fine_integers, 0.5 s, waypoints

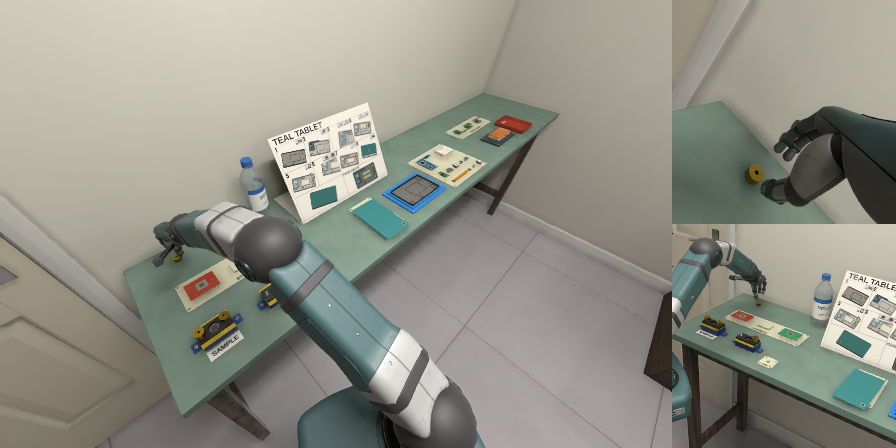R 648 512 66, 19 17 -97, 75 61 25, 36, tips 15 21 125, 24 72 125, 6 72 125. Base. Camera 20 155 693, 69 -17 -70, -23 -97 0
64785,51195,6609,12948,27306,3580,3559,1467,2115,12453,2392,7164,12510,605,7183,12531,0,0,0

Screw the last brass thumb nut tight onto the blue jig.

65350,52266,6265,12679,27422,3275,3550,1460,2046,12398,2386,7148,12507,606,7177,12535,0,0,2
